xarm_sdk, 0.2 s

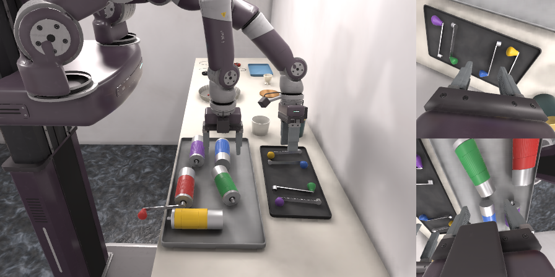R 381 -15 100, 1 0 -100, -100 -1 -1, 78. L 584 50 81, 2 -28 -96, -11 95 -28, 58. Base. Camera 372 -751 576, -4 86 -51, 100 4 -1
right.set_servo_cartesian([381.5, -14.5, 99.9, -179.7, 0.1, -89.2])
right.set_gripper_position(710)
left.set_servo_cartesian([584.5, 49.9, 80.6, -163.6, -0.7, -173.9])
left.set_gripper_position(526)
base.move(0.0, 0.0, 0.0)

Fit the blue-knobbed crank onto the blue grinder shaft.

right.set_servo_cartesian([381.4, -14.8, 99.8, -179.7, 0.1, -89.2])
left.set_servo_cartesian([583.7, 48.9, 71.0, -163.1, -0.2, -174.6])
left.set_gripper_position(165)
base.move(0.0, 0.2, 0.0)
